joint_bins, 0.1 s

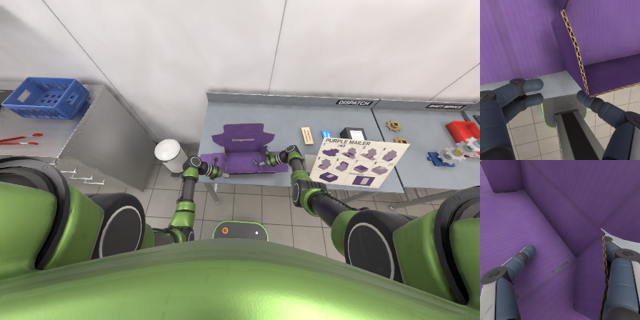R joints 5 22 39 52 -84 -26, 594 -80 32, 54 68 -51, 84 -43 32, 76, tips 0 -47 146, 12 46 147, -12 46 146. L joints 6 -8 90 51 -89 67, 424 141 37, 17 -20 -97, -17 -97 17, 45, tips 0 32 129, 12 -30 131, -12 -30 131. Torso joints 759. Base. Camera 93 4 944, 44 3 -90, 7 -100 0

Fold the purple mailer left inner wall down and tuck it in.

128 128 128 128 128 128 151 128 128 128 128 128 128 128 128 128 136 135 121 126 124 134 92 128 128 128 128 128 128 128 128 128 128 128 128 128
